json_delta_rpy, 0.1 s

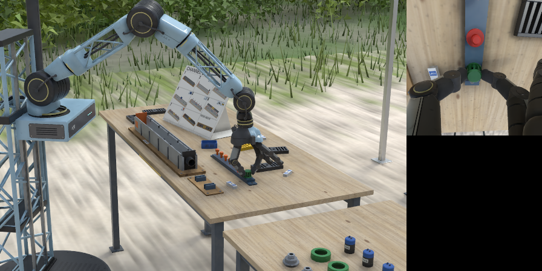R 844 -22 46, 6 3 -100, 85 52 7, 20, tips 0 -23 175, 30 112 167, 0 20 177, -30 125 157. Base. Camera 1033 -2410 925, -14 94 -30, 99 15 0

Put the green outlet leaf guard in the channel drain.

{"arm": {"position": {"x": -2.0, "y": 0.8, "z": 12.8}, "rotation": {"roll": 0.0, "pitch": 0.0, "yaw": 2.0}, "grip": 0.03, "index": {"index_x": 0.0, "index_y": 7.5, "index_z": -6.1}, "ring": {"ring_x": 0.0, "ring_y": 0.7, "ring_z": -1.0}}}
